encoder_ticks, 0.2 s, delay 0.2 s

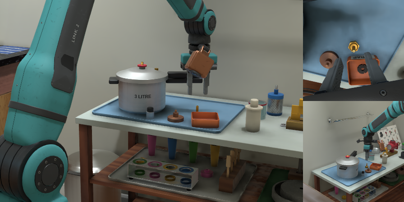R joints 25 19 107 0 53 137, 701 -302 95, 0 0 -100, 31 -95 0, 41. Camera -851 -455 488, 95 19 -27, 20 -98 1
2335,2265,3270,2045,2655,3604,41

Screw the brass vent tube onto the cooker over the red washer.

2335,2278,3281,2045,2630,3827,41
